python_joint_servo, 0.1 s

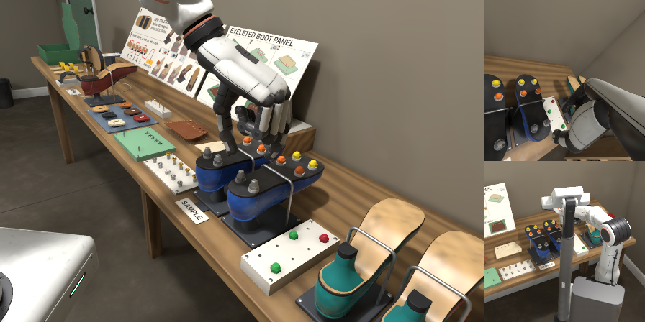R joints -48 -9 123 -56 59 60, 449 280 207, 0 0 -100, 99 -13 0, 28, tips 21 32 176, 22 102 178, 9 61 102, -14 58 92, -30 55 83. Torso joints 439. Base. Camera 458 -233 458, -4 88 -48, 100 8 6
arm.servo_j([-0.829, -0.163, 2.140, -0.972, 1.033, 1.053])
arm.gripper.move(0.028)
arm.move_thumb(0.021, 0.032, 0.176)
arm.move_index(0.022, 0.102, 0.178)
arm.move_middle(0.009, 0.061, 0.102)
arm.move_ring(-0.014, 0.058, 0.092)
arm.move_little(-0.030, 0.055, 0.083)
torso.move(0.439)
base.move(0.000, 0.000, 0.000)

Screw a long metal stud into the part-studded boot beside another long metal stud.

arm.servo_j([-0.771, -0.343, 2.215, -0.808, 0.970, 0.722])
arm.gripper.move(0.029)
arm.move_thumb(0.021, 0.031, 0.176)
arm.move_middle(0.009, 0.061, 0.105)
arm.move_ring(-0.014, 0.057, 0.094)
arm.move_little(-0.030, 0.056, 0.085)
